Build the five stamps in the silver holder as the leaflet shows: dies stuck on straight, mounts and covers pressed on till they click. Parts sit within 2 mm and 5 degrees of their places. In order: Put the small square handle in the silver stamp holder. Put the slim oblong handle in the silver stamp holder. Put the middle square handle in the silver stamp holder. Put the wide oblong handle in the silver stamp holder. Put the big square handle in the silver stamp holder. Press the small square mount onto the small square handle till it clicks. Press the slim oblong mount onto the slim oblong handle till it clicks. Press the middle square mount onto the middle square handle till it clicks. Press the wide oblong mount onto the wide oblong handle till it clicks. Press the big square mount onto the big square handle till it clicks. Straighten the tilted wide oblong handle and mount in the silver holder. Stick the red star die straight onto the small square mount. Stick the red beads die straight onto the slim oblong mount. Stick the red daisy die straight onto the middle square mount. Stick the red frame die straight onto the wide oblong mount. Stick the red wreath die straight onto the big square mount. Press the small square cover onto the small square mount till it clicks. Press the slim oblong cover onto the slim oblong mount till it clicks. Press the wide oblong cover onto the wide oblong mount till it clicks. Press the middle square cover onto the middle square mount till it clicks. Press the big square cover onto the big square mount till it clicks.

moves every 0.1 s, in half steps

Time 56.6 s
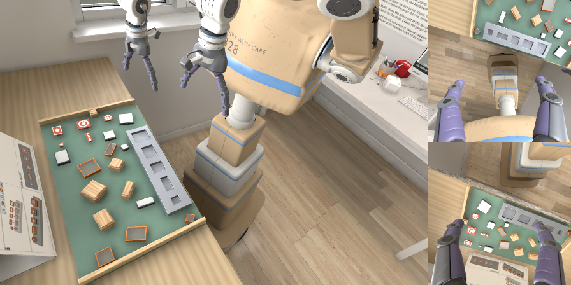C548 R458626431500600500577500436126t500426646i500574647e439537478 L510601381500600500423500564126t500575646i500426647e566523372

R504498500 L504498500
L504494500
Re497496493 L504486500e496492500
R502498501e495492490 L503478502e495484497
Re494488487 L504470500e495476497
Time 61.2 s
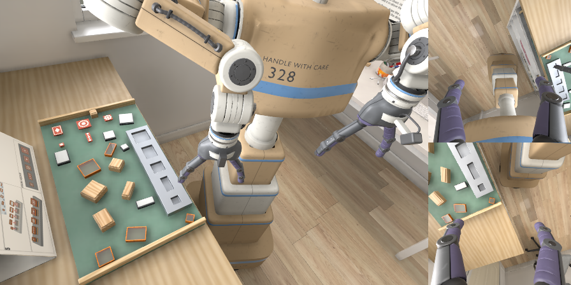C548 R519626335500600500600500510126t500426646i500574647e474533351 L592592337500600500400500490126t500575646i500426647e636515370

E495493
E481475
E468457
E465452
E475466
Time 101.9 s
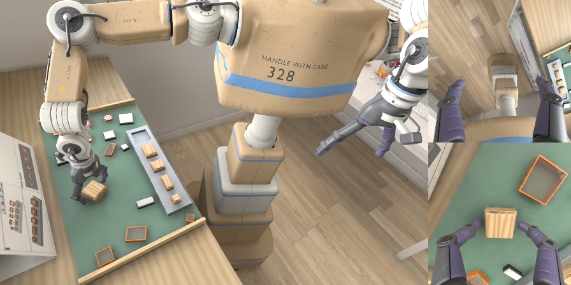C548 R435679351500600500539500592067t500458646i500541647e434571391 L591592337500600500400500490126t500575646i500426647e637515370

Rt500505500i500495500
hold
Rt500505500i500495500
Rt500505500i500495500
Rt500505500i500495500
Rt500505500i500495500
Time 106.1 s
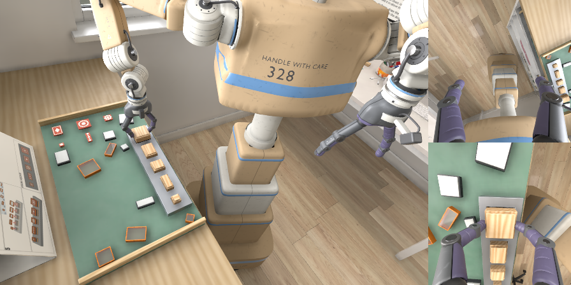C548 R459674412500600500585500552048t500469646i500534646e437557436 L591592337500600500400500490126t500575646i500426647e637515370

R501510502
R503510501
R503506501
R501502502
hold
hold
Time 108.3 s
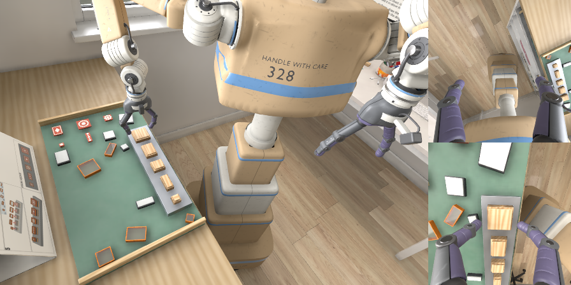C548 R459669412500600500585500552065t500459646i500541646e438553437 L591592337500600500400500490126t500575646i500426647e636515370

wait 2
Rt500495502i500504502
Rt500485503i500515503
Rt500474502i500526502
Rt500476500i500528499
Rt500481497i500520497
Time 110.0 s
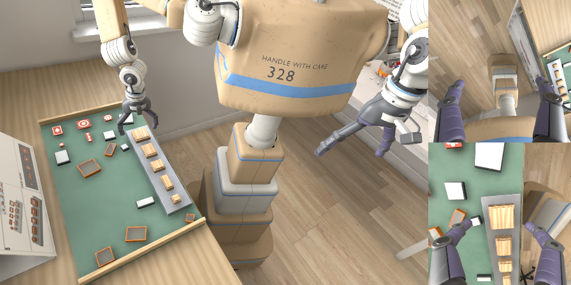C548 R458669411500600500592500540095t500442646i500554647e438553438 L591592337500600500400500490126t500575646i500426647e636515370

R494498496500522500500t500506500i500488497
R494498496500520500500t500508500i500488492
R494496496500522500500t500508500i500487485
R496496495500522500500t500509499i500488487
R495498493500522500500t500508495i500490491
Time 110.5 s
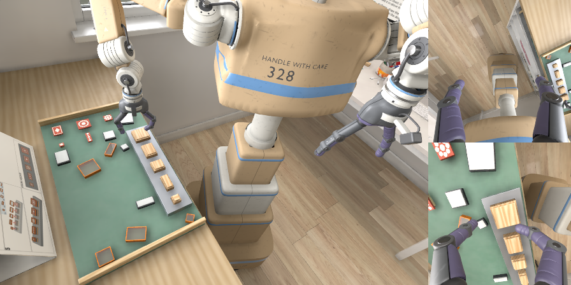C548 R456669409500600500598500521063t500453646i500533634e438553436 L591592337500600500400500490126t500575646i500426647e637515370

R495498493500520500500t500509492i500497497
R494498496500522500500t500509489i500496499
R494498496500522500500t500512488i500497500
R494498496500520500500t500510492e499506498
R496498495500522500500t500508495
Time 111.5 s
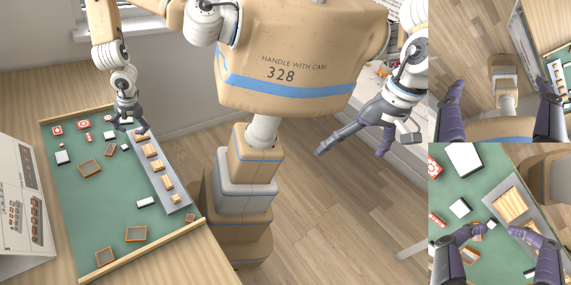C548 R452670406500600500598500482032t500473631i500522630e436554434 L591592337500600500400500490126t500575646i500426647e637515370

R496504495500522500500
R495504493500522500500
R494506496500522500500
R494506496500522500500e497510499
R496508495500520500500
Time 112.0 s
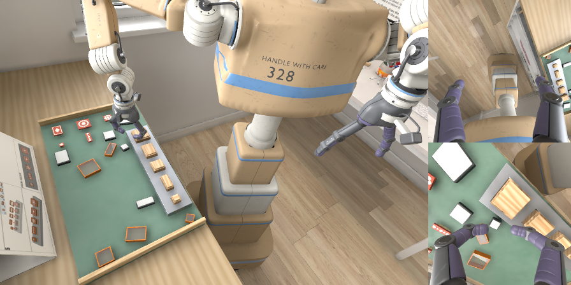C548 R450672404500600500593500463035t500474630i500525631e436556432 L591592337500600500400500490126t500575646i500426647e637515370

R496510495500520500500
R493512494500522500500
R493512494498522501500
R496514495498520501500
R496514495500522500500
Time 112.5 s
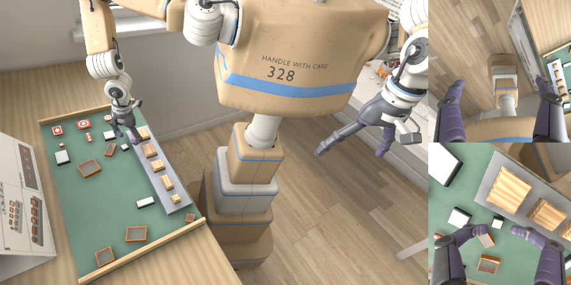C548 R449676402500600500584500446035t500474630i500525631e434559430 L591592337500600500400500490126t500575646i500426647e637515370

R494514496500522500500
R494514496500520500500
R494512496500522500500
R496510495500520500500
R499508498500518500500e496502478
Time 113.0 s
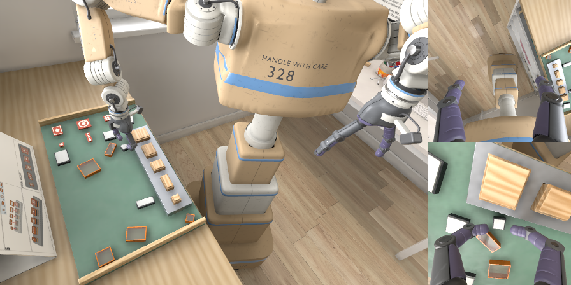C548 R447680400500600500572500431035t500474630i500525631e433562426 L591592337500600500400500490126t500575646i500426647e637515370

R500504500500512500500e496500478
hold
R501498502498502501500e499496492
hold
R503496501
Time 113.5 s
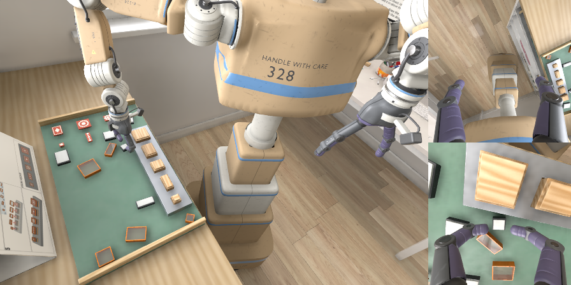C548 R447681400500600500568499426035t500474630i500525631e433561423 L591592337500600500400500490126t500575646i500426647e637515370

hold
R501498502
R501506502501500502500
R501512502
R501516502e496508469
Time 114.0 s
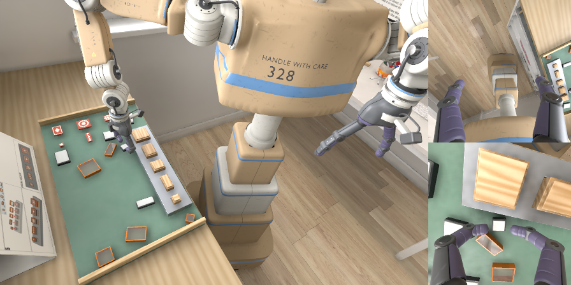C548 R446683400500600500568500426035t500474630i500525631e432562421 L591592337500600500400500490126t500575646i500426647e637515370

R501516504e496506463
R501510504
R503504501
R503502501
R503502503e502502484
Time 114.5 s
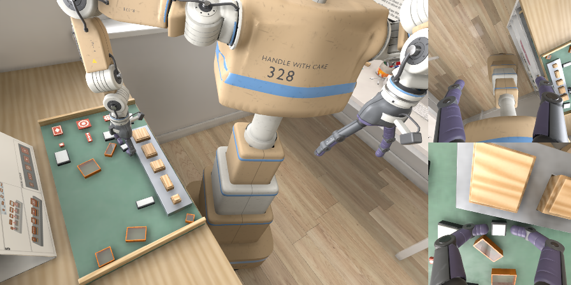C548 R446686400500600500568500426035t500474630i500526631e432563415 L591592337500600500400500490126t500575646i500426647e637515370

hold
R501500502
R501500502
hold
hold
R501496502
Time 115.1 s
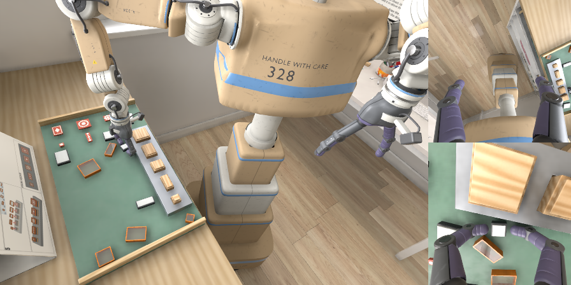C548 R447686400500600500568500426035t500474630i500525630e432563414 L591592337500600500400500490126t500575646i500426647e637515370

R501494502
Rt500506498i500490497e501496493
Rt500513495i500480491
Rt500499500i500499500
Rt500497502i500506503
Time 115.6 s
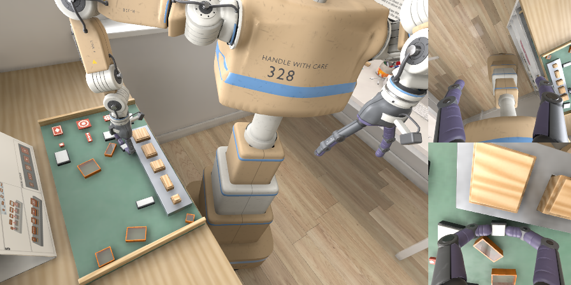C548 R446686400500600500568500426023t500478628i500518628e432563413 L591592337500600500400500490126t500575646i500426647e637515370

Rt500498501i500500502
Rt500507497i500487495
Rt500514493i500476487
Rt500503501i500500501
Rt500506499i500495498
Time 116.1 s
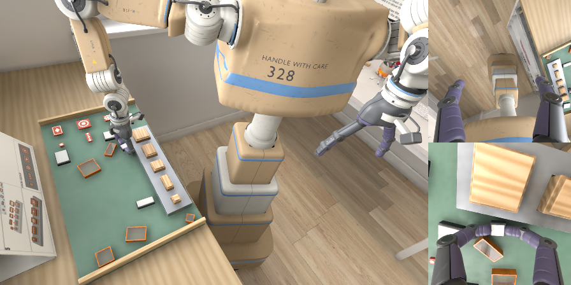C548 R446686400500600500568500426020t500479629i500516629e432563413 L591592337500600500400500490126t500575646i500426647e637515370

Rt500512496i500486493
R503496501t500516491i500478486
R503490501
R503482501t500516491i500476485e501486504
R504470500500496500500e502478510
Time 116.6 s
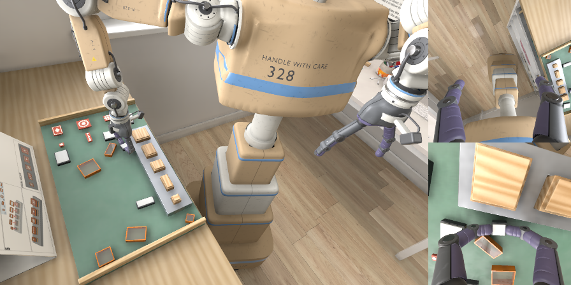C548 R447683400500600500568500427019t500481629i500517629e432561414 L591592337500600500400500490126t500575646i500426647e637515370

R509460496500490500500e503474514
R523456482500478500500
R537458468500468500500
R549464455500462500500
R556470445500460500500
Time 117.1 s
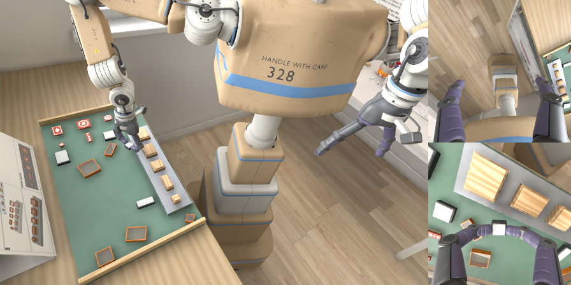C548 R455674392500600500584500446019t500481630i500517630e432557416 L592592337500600500400500490126t500575646i500426647e637515370

R559476444500458500500
R558480445500460500500
R558486445500462500500
R559488444500462500500
R560492446501460502500
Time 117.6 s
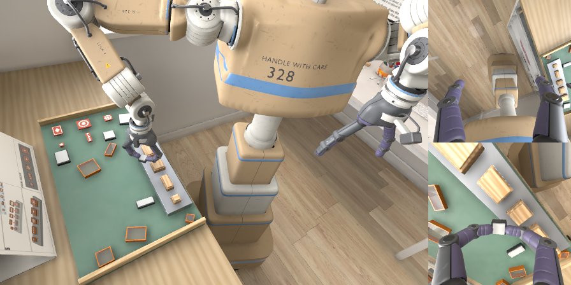C548 R470670377500600499598500479019t500481630i500516630e432566402 L591592337500600500400500490126t500575646i500426647e637515370

R560494446501460502500
R561498443500460500500
R559500444500460500500e533532411
R559502444500460500500e539528413
R558502445501462502500
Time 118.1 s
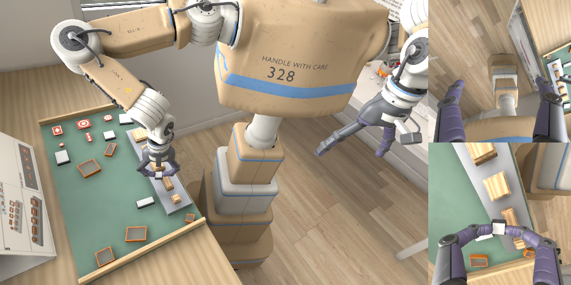C548 R485671361500600500599500515019t500481630i500516630e439576380 L591592337500600500400500490126t500575646i500426647e637515370

R560504446501462502500
R558504447500460500500
R551506454500460500500
R543506461498462501500e539506452
R528506478498472501500e528500467
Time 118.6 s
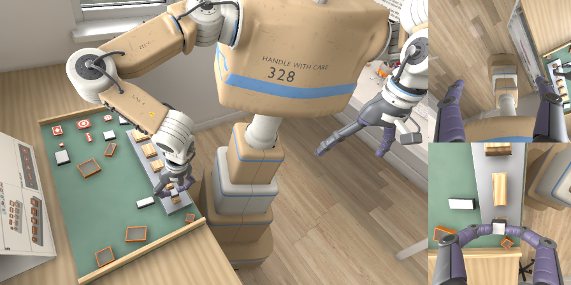C548 R497673349500600500588500548019t500481630i500516630e451582363 L591592337500600500400500490126t500575646i500426647e637515370

R515506490498482501500
R506504498500492500500
R503502501
hold
hold
hold
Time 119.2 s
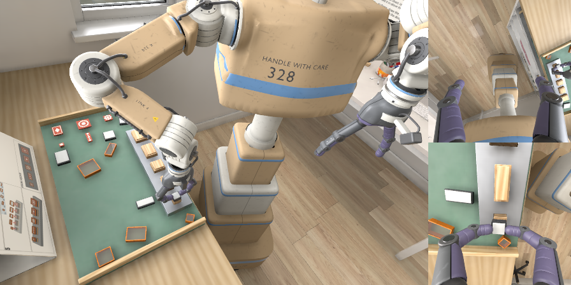C548 R498674348500600500585500552019t500481630i500516630e453582361 L591592337500600500400500490126t500575646i500426647e637515370

hold
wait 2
R503498503496500501500
R504502505495498504500
R504506505
R502508506501500502500
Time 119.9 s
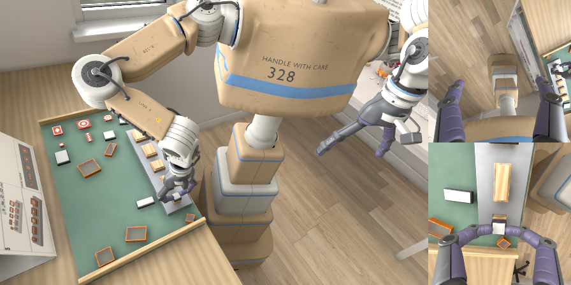C548 R499675348498600498585503553019t500481630i500516630e454583360 L592592337500600500400500490126t500575646i500426647e637515370

R501508504
R501510502
R503512501
R503516501t500517490i500477486
R503516501
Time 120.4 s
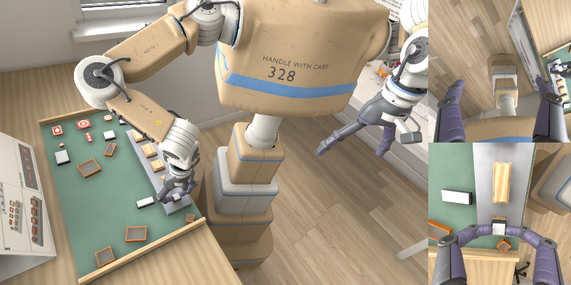C548 R499677348498600499585503553020t500481628i500517628e454584361 L592591337500600500400500490126t500575646i500426647e636515370

R503518501
R503518503
Rt500516493
R503516503
hold
R503514503t500512495i500481492
R503504503t500504499i500493498
R503494503t500499500i500500501
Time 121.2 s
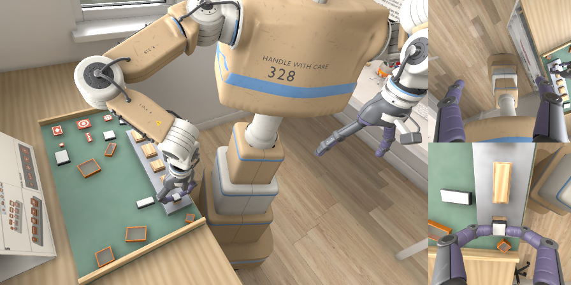C548 R499677348498600499585503553020t500481628i500517628e454584361 L592592337500600500400500490126t500575646i500426647e636515370

R503492503t500497500i500503500
R503492501t500495501i500504500
R501484502501506497500t500496500
R497476503500516496500t500497501i500504501
R491470504500528496500i500504502
